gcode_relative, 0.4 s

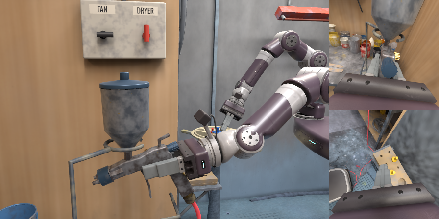R 483 11 186, 44 49 -75, 89 -12 44, 0. L 716 591 250, 95 26 -20, 26 -96 1, 27. Base. Camera 632 1087 473, 10 -98 -19, -100 -10 0

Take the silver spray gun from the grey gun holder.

T1 G91 G1 X-0.8 Y-0.8 Z0.4 A0.0 B0.0 C0.0 S0.4
T2 G91 G1 X-72.7 Y-25.4 Z3.0 A0.4 B0.7 C-1.1 S0.0
